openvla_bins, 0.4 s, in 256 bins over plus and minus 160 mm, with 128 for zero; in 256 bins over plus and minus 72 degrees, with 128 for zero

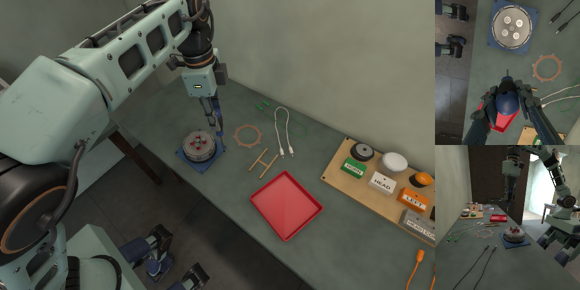R -3 -72 553, 19 59 79, 21 -81 55, 31. Base. Camera 689, -9 -53 -84

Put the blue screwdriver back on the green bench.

196 181 104 121 145 128 2 128 128 128
